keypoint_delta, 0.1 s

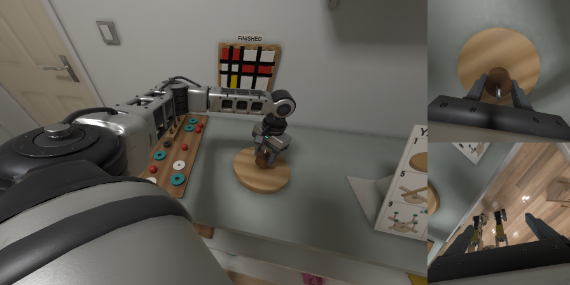R 361 206 -8, 0 100 0, 65 0 -76, 110. L 180 399 374, 0 100 0, -57 0 82, 51. Base. Head 49 41. Camera 475, 0 66 75, 100 0 0

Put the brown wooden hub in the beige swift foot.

R500500500 L500509500506501492495501508 B500500500
